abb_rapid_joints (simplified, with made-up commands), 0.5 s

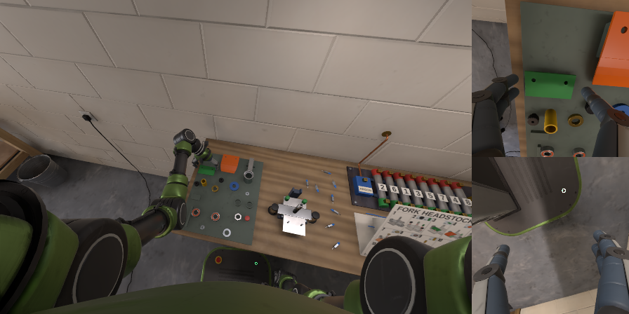R joints 21 -15 32 -3 -51 -1, 32 -206 538, 8 -3 -100, 95 -29 9, 126, tips 0 -75 146, 12 74 147, -12 74 147. L joints 6 19 71 39 -98 80, 569 206 872, 0 0 -100, -12 -99 0, 98, tips 0 58 145, 12 -57 147, -12 -57 147. Torso joints 735. Base. Camera 102 6 1726, 53 4 -84, 8 -100 0
T_ROB_R: MoveAbsJ [20.9,-15.3,31.9,-2.8,-51.4,-1.3], v10, fine, tool0;
T_ROB_R: g_MoveTo 126.1;
T_ROB_R: Set_thumb [0.0,-74.9,145.6];
T_ROB_R: Set_index [11.5,73.7,146.7];
T_ROB_R: Set_middle [-11.5,73.7,146.7];
T_ROB_L: MoveAbsJ [6.3,18.8,71.1,39.2,-98.5,79.7], v10, fine, tool0;
T_ROB_L: g_MoveTo 98.3;
T_ROB_L: Set_thumb [0.0,58.2,145.4];
T_ROB_L: Set_index [11.5,-57.1,147.0];
T_ROB_L: Set_middle [-11.5,-57.3,146.6];
Set_torso [734.5];
Set_base [0.0,0.0,0.0];

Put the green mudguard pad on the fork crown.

T_ROB_R: MoveAbsJ [20.5,-15.3,31.9,-2.5,-51.4,-1.2], v10, fine, tool0;
T_ROB_R: Set_thumb [0.0,-74.8,145.6];
T_ROB_L: MoveAbsJ [6.5,19.1,66.5,38.9,-95.1,76.8], v50, fine, tool0;
T_ROB_L: g_MoveTo 98.4;
T_ROB_L: Set_thumb [0.0,58.2,145.1];
T_ROB_L: Set_index [11.5,-56.9,146.9];
T_ROB_L: Set_middle [-11.5,-57.6,146.6];
